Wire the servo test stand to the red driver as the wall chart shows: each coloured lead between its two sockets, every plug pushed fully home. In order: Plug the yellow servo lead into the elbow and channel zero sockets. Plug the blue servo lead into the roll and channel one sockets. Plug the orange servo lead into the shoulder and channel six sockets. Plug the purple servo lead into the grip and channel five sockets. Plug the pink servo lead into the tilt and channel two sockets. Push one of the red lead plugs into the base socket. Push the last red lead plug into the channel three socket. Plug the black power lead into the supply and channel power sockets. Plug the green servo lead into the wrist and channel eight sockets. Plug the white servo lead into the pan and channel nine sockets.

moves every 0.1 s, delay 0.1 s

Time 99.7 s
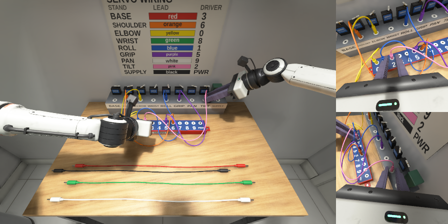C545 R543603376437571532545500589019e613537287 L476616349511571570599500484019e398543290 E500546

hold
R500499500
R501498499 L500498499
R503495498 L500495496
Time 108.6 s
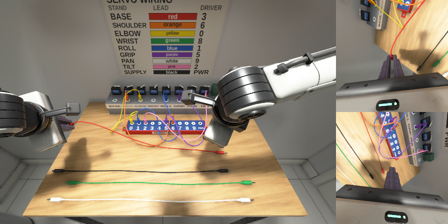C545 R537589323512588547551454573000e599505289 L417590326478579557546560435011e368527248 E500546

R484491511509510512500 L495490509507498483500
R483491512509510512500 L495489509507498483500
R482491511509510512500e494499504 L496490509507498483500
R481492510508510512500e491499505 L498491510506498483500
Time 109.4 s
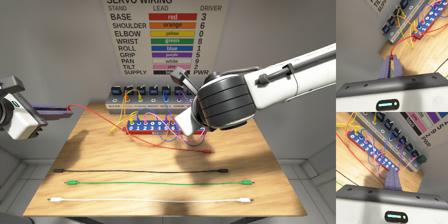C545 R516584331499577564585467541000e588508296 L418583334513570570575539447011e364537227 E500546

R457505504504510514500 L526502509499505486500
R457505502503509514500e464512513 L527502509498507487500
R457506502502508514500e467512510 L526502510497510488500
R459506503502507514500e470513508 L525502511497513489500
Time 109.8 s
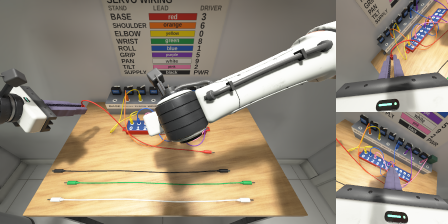C545 R498586332493573568595485526000e572513301 L430584339534567566575523438011e365535232 E500546

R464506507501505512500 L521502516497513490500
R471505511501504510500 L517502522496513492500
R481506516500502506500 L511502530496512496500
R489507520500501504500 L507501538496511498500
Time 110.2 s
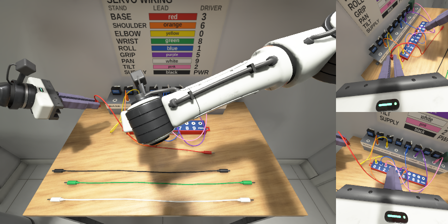C545 R485589336488571569598498519000e564519303 L437585349553566553563511423011e367530246 E500546

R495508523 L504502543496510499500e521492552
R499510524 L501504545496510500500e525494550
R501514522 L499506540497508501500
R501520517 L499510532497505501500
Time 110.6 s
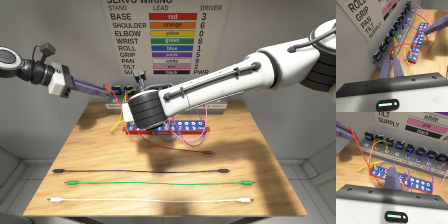C545 R483594346487571569598500519000e564523304 L438587367561568540551505414011e377528268 E500546

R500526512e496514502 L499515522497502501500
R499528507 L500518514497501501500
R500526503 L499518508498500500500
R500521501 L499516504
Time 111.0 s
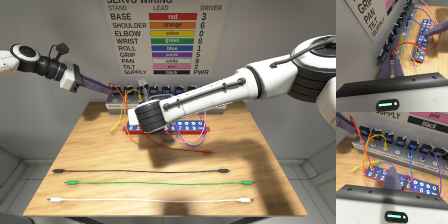C545 R483605350487571569598500519000e562530305 L438594374562570535548501412011e384532277 E500546

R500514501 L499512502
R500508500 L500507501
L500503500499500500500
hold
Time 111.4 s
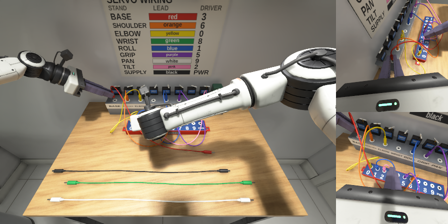C545 R483609350486571569598500519000e562533305 L437598374562571535549500413011e385534278 E500546

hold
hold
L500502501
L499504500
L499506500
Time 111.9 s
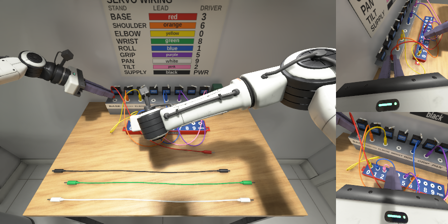C545 R483609350486571569598500519000e562533305 L437599374562571534548500413011e385535279 E500546

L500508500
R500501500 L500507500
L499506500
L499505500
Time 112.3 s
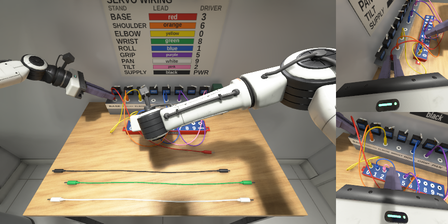C545 R483609350486571569598500519000e562533305 L437601374562570535548500413011e385536279 E500546

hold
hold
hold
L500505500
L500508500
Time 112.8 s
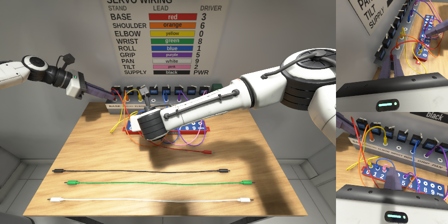C545 R483609350486571569598500519000e562533305 L437601375562570534549500413011e385537279 E500546

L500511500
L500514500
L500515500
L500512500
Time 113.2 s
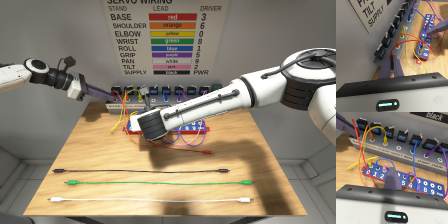C545 R483609350486571569598500519000e562533306 L437603375563569535549500413011e385538279 E500546

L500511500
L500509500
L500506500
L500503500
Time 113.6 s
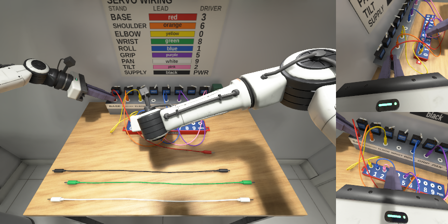C545 R483609350486571569598500519000e562533306 L437603375563570535549500413011e385538279 E500546

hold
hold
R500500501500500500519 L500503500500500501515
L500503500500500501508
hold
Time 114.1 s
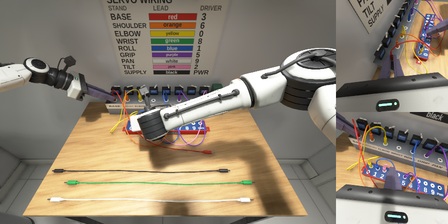C545 R483609350486571569598500519000e562533305 L437603375562570535549500413011e385538279 E500546

hold
hold
hold
R499500499
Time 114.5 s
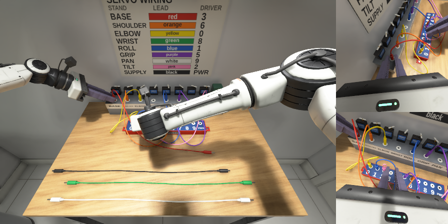C545 R483609350486571569598500519019e562533305 L437604374562571535549500413019e385538279 E500546

R499498498 L499498499
R500495496 L497494498
R502489492e502489499 L492488496
R503483489500500499508 L489483494499500501505
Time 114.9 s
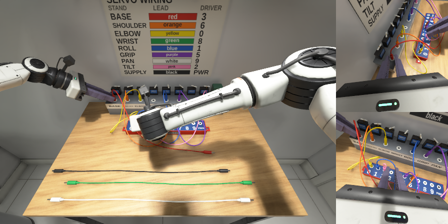C545 R483606348486571569598500519019e562530305 L436600373562571535549501413019e384536277 E500546

R505479487498498497500 L488480491499501503500
R506477487496496496520 L488477490499502505514
R508478489494495493500 L490478488498502508500
R509480492492493491519 L492480487497503511506
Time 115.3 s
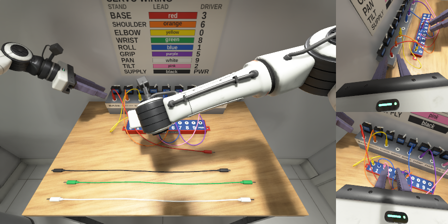C545 R486596343488575565597495525039e566522304 L431591369557576532547502412033e381530274 E500546

R511483494490492489500 L493483486496503513500
R513486495490491489500 L493487485496503514500e503476500
R515488494490491489500 L493489483496504514500e502480498
R517490493490491488500 L493491481496504514500e502483498
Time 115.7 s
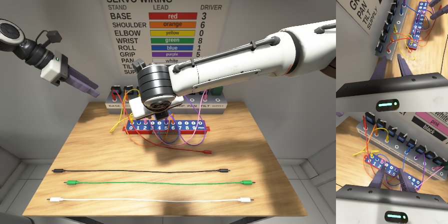C545 R492591340493585552591484539048e569515302 L428585362542587525541506409039e381522273 E500546

R519493493489490488500 L491494479496504514500e501485496
R520494493489490488505 L491496477496504514504e500485494
R521496491490491489500 L490498475496503514500
R522498491490491489500 L489500474496503514500
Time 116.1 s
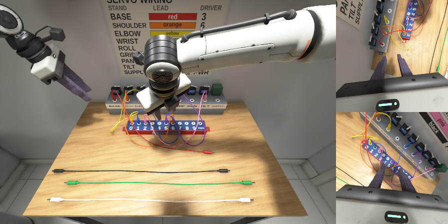C545 R500588337502593538580476555048e572512301 L424583352523595518535509407039e381516270 E500546

R523500491490490488500 L489502473496504515500
R523502491490490488505 L489504473496504515497
R524504490490491488497e500497499 L488506472496503514500
R525505491490491488500 L488507472496503514500
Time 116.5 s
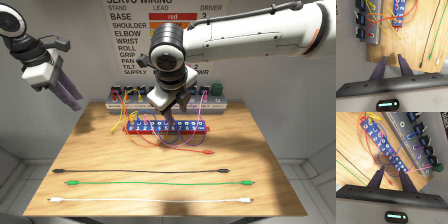C545 R511589333514596525566472570053e574512301 L419585340503599512528511405043e380513267 E500546

R525506491490491488500 L488509471495504514507
R525508490490491488500 L489510471495504514500
R525509490490491488500 L489512471496503514500
R524511490490491488500 L489513472496503514500e499502500
